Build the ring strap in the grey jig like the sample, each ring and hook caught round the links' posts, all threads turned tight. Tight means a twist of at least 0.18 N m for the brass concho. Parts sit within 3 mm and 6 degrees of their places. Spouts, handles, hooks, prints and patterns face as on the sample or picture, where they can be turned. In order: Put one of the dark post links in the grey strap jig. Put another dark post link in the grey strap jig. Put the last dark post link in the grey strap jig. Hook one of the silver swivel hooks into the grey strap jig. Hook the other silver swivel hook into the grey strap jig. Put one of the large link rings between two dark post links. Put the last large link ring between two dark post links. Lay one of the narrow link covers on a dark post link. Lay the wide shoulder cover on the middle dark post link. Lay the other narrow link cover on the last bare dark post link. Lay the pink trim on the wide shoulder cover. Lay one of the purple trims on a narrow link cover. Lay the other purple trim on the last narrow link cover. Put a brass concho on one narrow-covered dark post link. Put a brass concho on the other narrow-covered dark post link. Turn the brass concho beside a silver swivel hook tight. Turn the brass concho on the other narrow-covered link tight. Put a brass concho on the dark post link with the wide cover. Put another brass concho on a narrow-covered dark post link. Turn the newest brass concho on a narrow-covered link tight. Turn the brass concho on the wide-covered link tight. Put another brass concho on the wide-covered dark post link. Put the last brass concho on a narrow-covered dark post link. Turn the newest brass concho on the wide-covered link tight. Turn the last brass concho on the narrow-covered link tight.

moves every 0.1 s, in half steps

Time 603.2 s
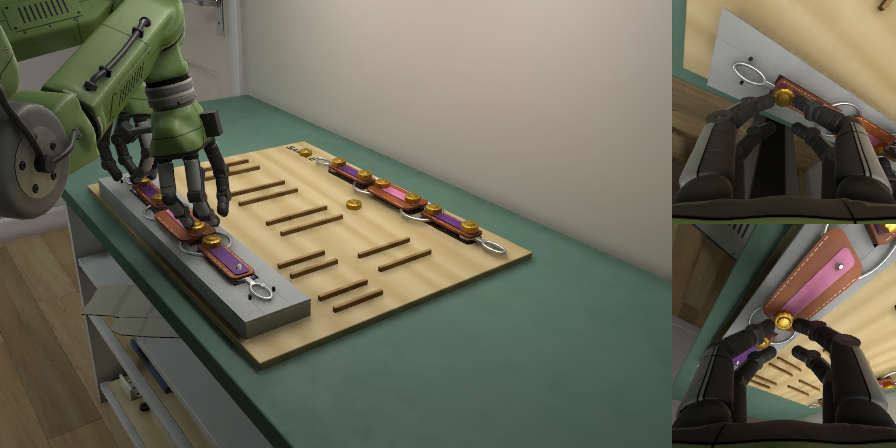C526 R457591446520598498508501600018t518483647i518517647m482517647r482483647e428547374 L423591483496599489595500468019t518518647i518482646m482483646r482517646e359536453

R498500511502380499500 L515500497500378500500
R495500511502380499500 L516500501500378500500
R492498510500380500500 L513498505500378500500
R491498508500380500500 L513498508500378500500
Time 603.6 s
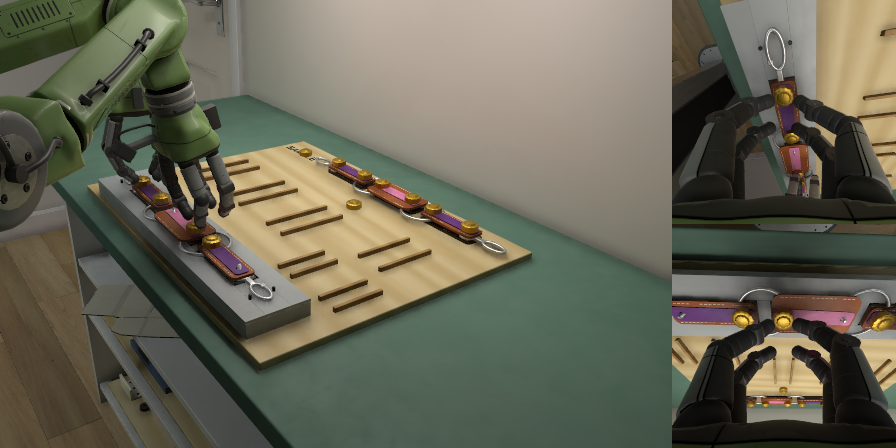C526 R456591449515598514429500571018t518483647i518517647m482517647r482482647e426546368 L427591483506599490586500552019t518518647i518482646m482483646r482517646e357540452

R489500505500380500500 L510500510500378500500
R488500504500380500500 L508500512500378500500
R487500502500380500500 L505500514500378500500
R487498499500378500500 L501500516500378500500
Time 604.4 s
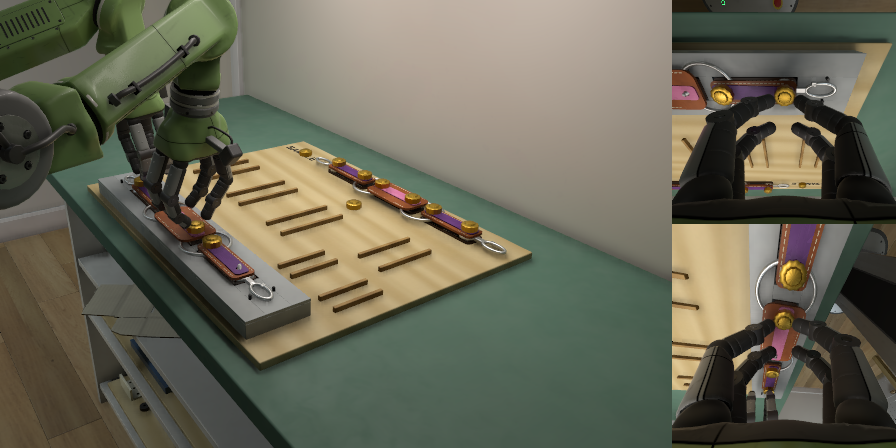C526 R451591449485598514432500427018t518483647i518517647m482517647r482482647e426542374 L428591489510599507444500583019t518518647i518482646m482483646r482517646e354545452

R494500487500378500500 L488500508500376500500
R496502488500380500500 L486502505500378500500
R501502487500380500500 L484502501500378500500
R503502486501380502500 L483502497500378500500
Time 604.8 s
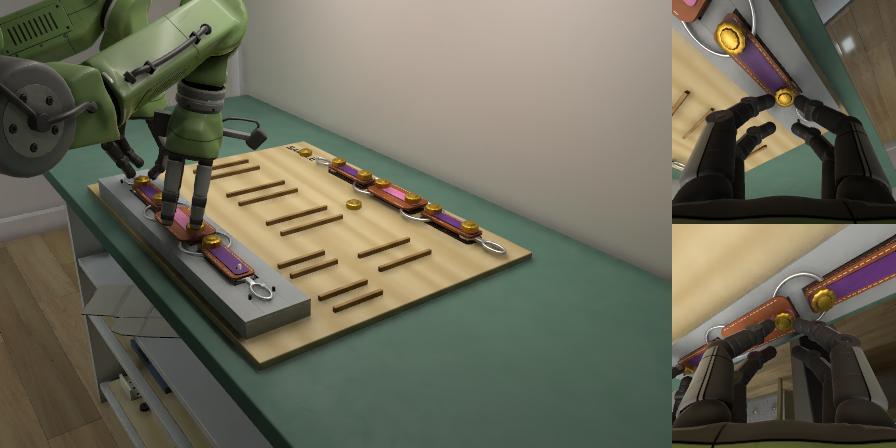C526 R450591445480598495522499402018t518483647i518517647m482517647r482482647e429538380 L425592491500599512400500498019t518518647i518482646m482483646r482517646e356546454

R505502487501378502500 L485502496500378500500
R508502490502378499500 L484502491500378500500
R509500492502380499500 L488500489500380500500
R510498493500382500500t500503500i500497500m500497500r500503500 L491500487500382500500t500497500i500502500m500502500r500498500
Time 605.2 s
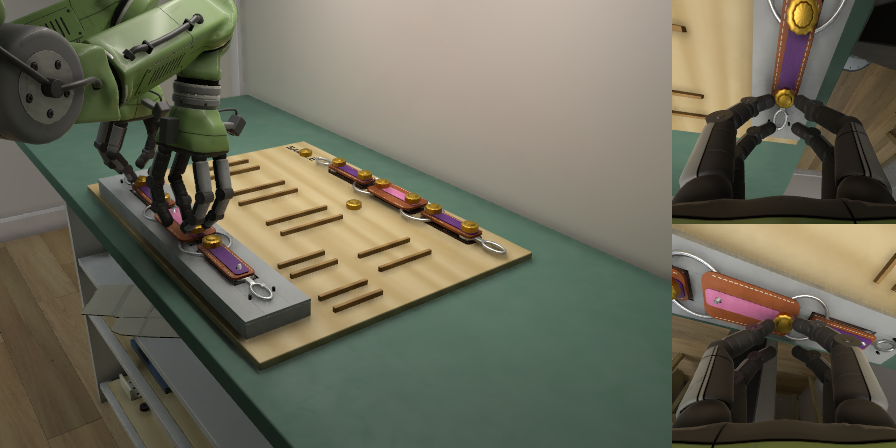C526 R452592443490598482589500454018t518483647i518517647m482517647r482482647e430532383 L422592489491599508437500423019t518518647i518482646m482483646r482517646e359548455

R509498496500402500500t500505500i500494500m500495500r500506500 L494498487500402500500t500495500i500504500m500504500r500496500
R508500497500430500500t500505500m500494500 L496498491500430500500t500495500i500504500r500496500
R503500498500464500500t500505500i500494500m500494500r500506500 L498500494500464500500t500495500i500504500m500504500r500496500
Rt500505500i500493500m500494500r500506500 L499500498500490500500t500495500i500504500m500504500r500496500
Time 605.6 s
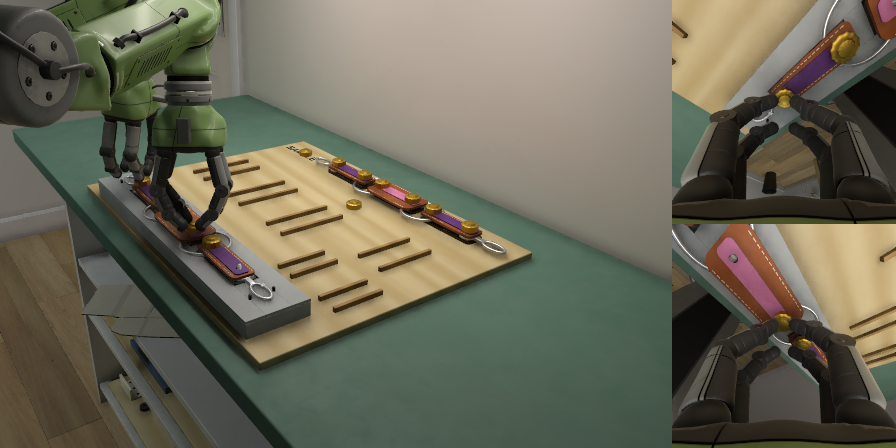C526 R454591442501598479600500505009t518488647i518513647m482511647r482488647e430529382 L421592487488599502485500401010t518513647i518486646m482487646r482513646e360548455

Rt500501500i500493499m500494500r500506500 Lt500495500i500501500m500504500r500496500
Rt500500499i500492499m500494500r500506500 Lt500499500i500499500m500504500r500496500
Rt500505498i500493497m500496498r500504498 Lt500500499m500504500r500495500
Rt500510496i500487494m500491495r500509495 Lm500504500r500495500
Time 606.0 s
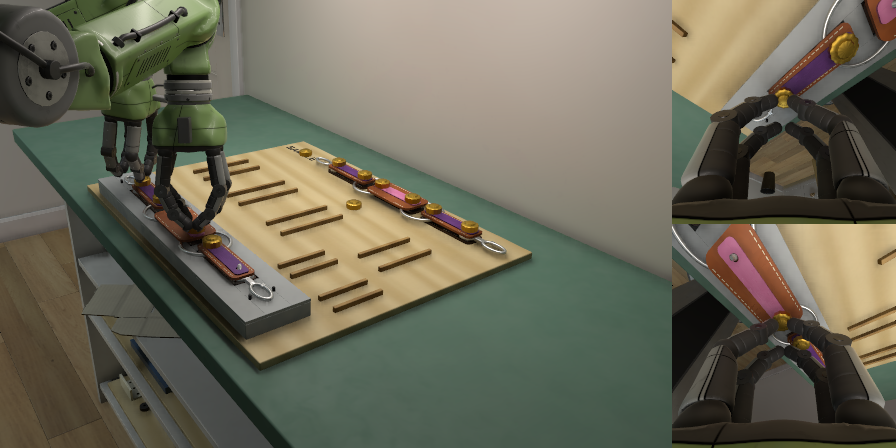C526 R454591443502598479600500506009t518487647i518512648m482506647r482493647e430529382 L421592487488599502485500401009t518511647i518486647m482491646r482509646e360548455

R496504498498506501500t500515494i500481490m500486491r500515491 L500502500500506500500m500504500r500495500
R494504499500528500500t500515494i500479490m500485492r500515492 L499500503500526500500t500497499i500504499m500502499r500497499
R492504498500554500500i500479490 L501500504500552500500t500494498i500509497m500507496r500493496
R490502500501586502500 L503500508500584500500
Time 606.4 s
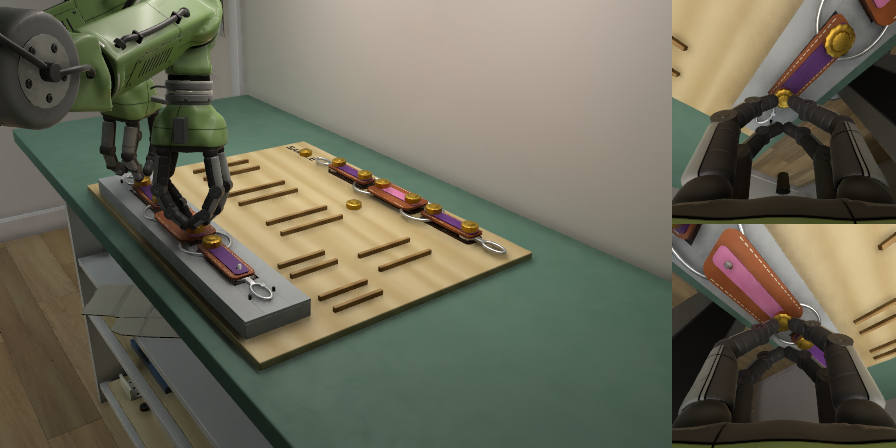C526 R453591443498598480599499488008t518488647i518512648m482505646r482495646e430530382 L421592488489599504467500406009t518511646i518486647m482493646r482506646e360548455

R488502504499610503500 L507500510500608500500t500493497i500510496m500508496r500492496
R487504506498624501500 L511500509500620500500t500492497i500512496m500509496r500491496
R488504508500626500500 L513500508500622500500t500491496i500513495m500510495r500490495
R491504511500626500500 L513500505500624500500t500490496i500514494m500511495r500489494
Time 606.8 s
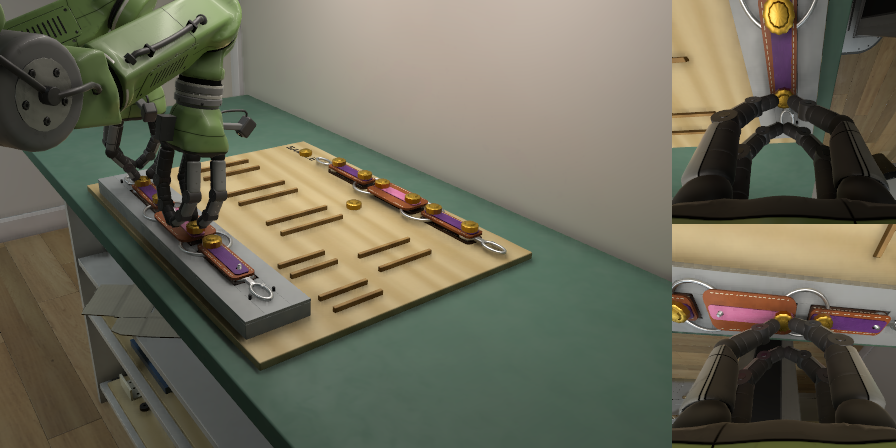C526 R451591444485598486568500427008t518488647i518513648m482505646r482495646e430535381 L423592490494599510414500449008t518511646i518486647m482494645r482505646e357547454

R494504512501626502500 L514500503500624500500t500489495i500515493m500513494r500488493
R497502514499626503500 L516500499500622500500t500488495i500517493m500514494r500487494
R500502514499626503500 L515500497500622500500
R503504515501628502500 L514500493500624500500
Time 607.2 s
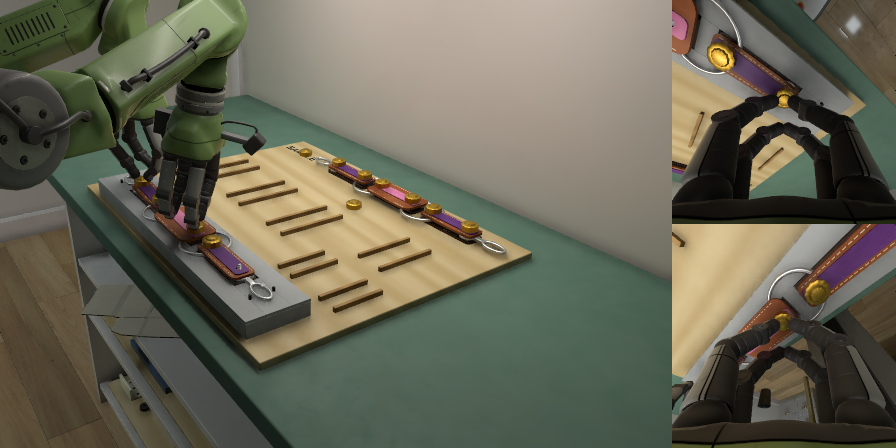C526 R450591446480598502487500401008t518489647i518513648m482505646r482495646e427541377 L426592490504599511406500534008t518511647i518486647m482494645r482505645e355546453

R506504513500628500500 L512502489500624500500
R508504512501628502500 L510502486499624498500
R511504509501626502500 L507502485499622498500
R512504506503626501500 L504502485500624500500
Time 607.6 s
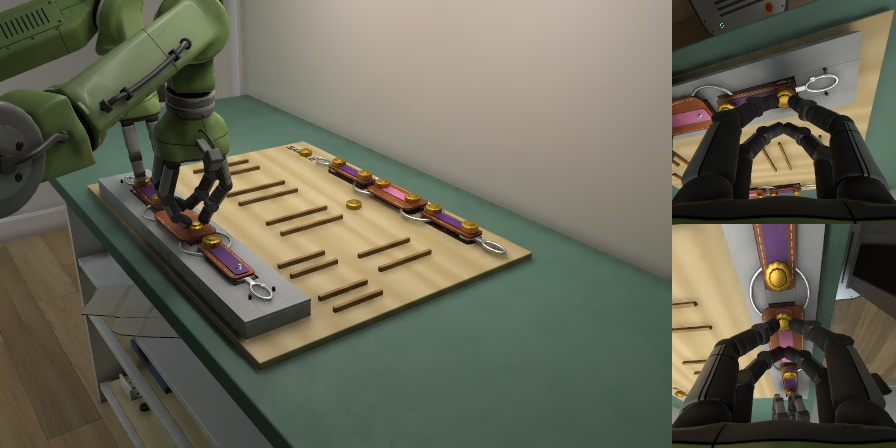C526 R452591449489598517415500448008t518489647i518513648m482505646r482495646e424545370 L428592488511599504467500594008t518511647i518487647m482494646r482506646e354545452

R514504503503626501500 L501502484500624500500
R514502500501626502500 L497502485499622498500
R513504498501626502500 L494502485499622498500
R513504494500626500500 L491502487500624500500
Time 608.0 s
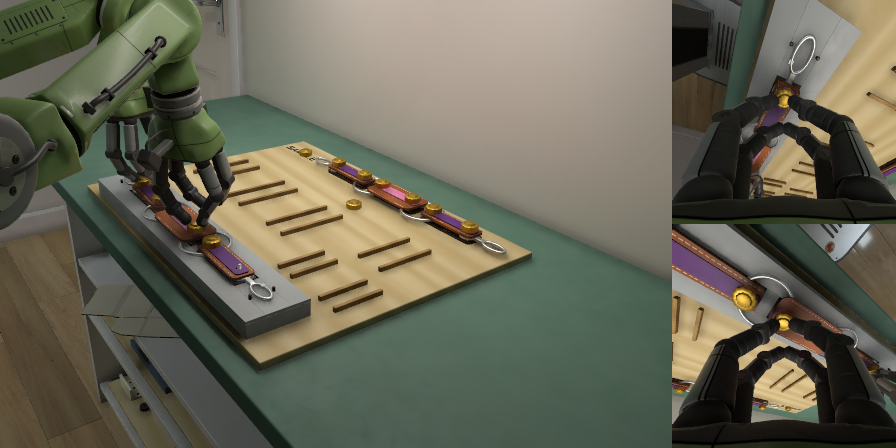C526 R455591450507598519405500532008t518488647i518513648m482505646r482495646e425546367 L428592485511599494551500586008t518511647i518487647m482494646r482506646e356543452

R510504490500628500500 L489502488500624500500
R509504489500628500500 L487502492500624500500
R507504485502626499500 L487502495500624500500
R504504485502626499500 L484502499498624501500
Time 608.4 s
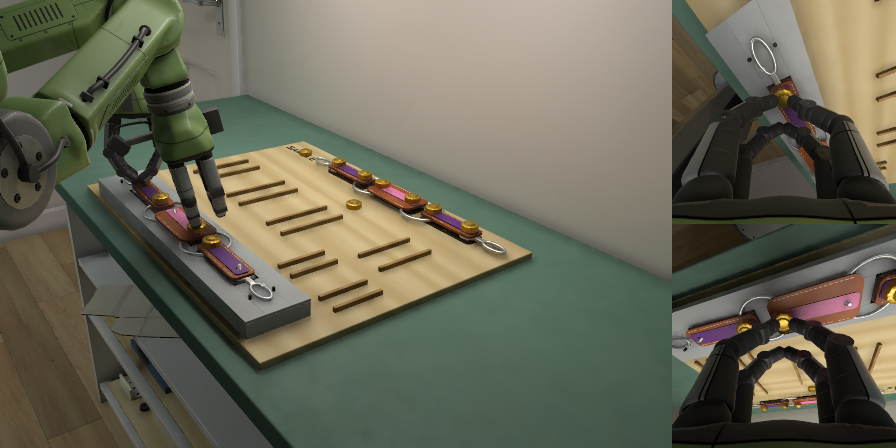C526 R457591447520598505475500597008t518488647i518513648m482505646r482495646e427547371 L425592483501599488600500503008t518511647i518486647m482494646r482506646e358540453

R501504484500626500500 L484502501498624501500
R497504485500628500500 L486502505500624500500
R495504486500628500500 L488502508500624500500
R491504487500626500500 L490502510500622500500
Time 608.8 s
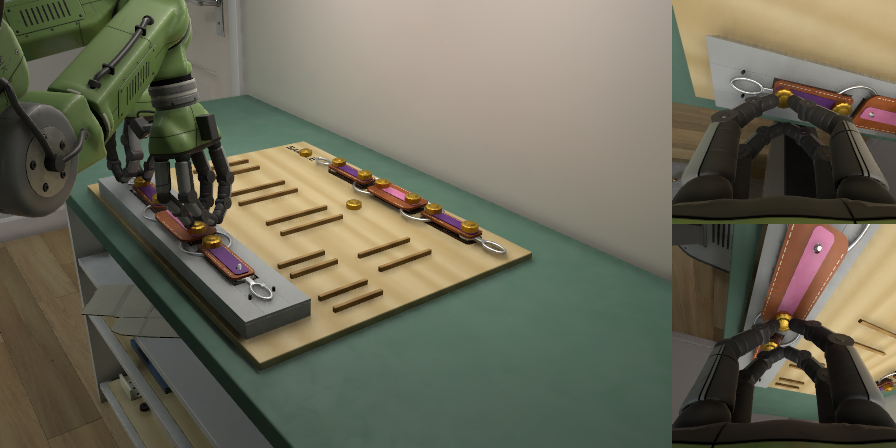C526 R457591444517598488559500580008t518488647i518513648m482505646r482495646e429548379 L422592484491599492566500425008t518511647i518486647m482494646r482506646e359535454

R490504490500622500500 L494502512500618500500
R490504492500604500500 L495502511500600500500
R491502494500576500500m500486493 L496500508500574500500m500513493r500486493
R495502496498546501500t500509496i500484493m500492496r500508496 L498500504500542500500t500493496i500512494m500507495r500492495
